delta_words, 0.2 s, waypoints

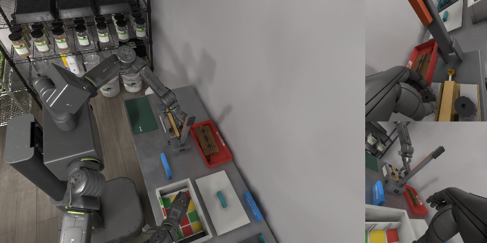R 42 937 267, 17 89 42, 34 -45 83, 81, tips 13 -11 103, 18 89 104, 3 89 105, -11 90 102, -24 88 86. L 61 1044 733, -1 100 1, -90 -2 43, 16, tips 14 -27 104, 20 -55 105, 5 -56 105, -8 -34 48, -18 -34 43. Base. Camera 1978, 5 80 59, 100 -7 0

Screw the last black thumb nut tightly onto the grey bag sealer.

R right 0t500500500i500500500m500500500r500500500l500500500 L right 1 away 1 cw 44 close 14t499483493i499509498m500509497r499499499l500499500 B500500501
